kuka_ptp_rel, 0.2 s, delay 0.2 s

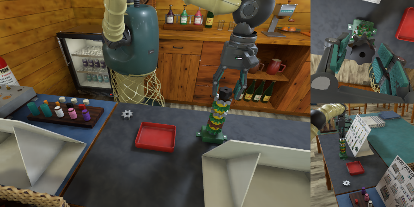R joints 133 18 22 63 -28 -76 -111, 924 -292 229, 0 1 -100, -85 -53 0, 56. Torso joints 479. Camera 1096 -759 500, -60 53 -60, 66 75 0

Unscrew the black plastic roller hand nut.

PTP_REL {A1 0.90, A2 -2.73, A3 -5.11, A4 0.16, A5 5.60, A6 1.20, A7 22.03}
